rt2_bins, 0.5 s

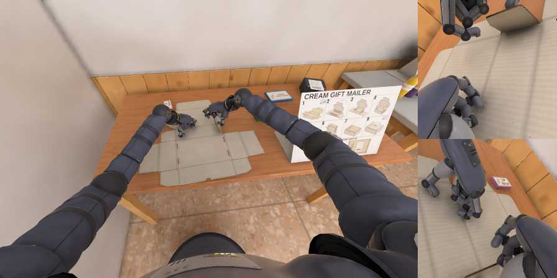R 668 -98 834, 6 7 -100, 66 75 9, 29, tips 17 17 106, 16 78 107, 6 43 75, -10 40 66, -21 39 59. L 661 37 779, 1 0 -100, -71 70 -1, 30, tips 16 -16 107, 16 -78 108, 6 -43 75, -10 -40 66, -22 -39 59. Base. Head -7 51. Camera 123 -8 1369, 63 -8 -77, -12 -99 0

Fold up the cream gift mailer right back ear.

0 126 159 95 128 128 128 176 127 128 128 128 128 128 128 128 128 128 128 128 128 128 128 127 140 145 128 128 128 176 128 128 128 127 128 128 128 128 128 128 128 128 128 128 128 128 128 128 128 128
